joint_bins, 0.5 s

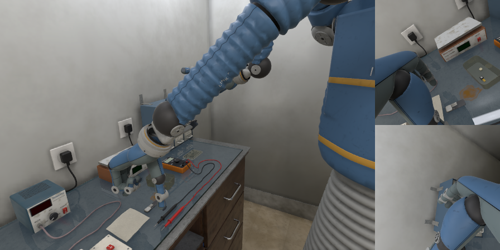R joints 133 -15 0 139 59 69 121, 591 -468 382, 95 -30 -2, -28 -87 -41, 154, tips 26 -17 196, 37 167 199, 7 168 200, -22 168 194. L joints 100 -21 5 53 51 -14 -66, 840 -117 58, 2 -2 -100, -76 64 -3, 82, tips 26 2 198, 27 -142 200, 11 -70 120, -19 -64 106. Torso joints 334. Camera 797 471 458, -19 -94 -30, -98 21 -5

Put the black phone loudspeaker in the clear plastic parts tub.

128 128 128 128 128 128 128 255 128 128 128 128 128 128 128 128 128 128 128 128 128 128 128 128 128 128 128 85 128 115 128 129 143 121 128 128 128 128 128 128 128
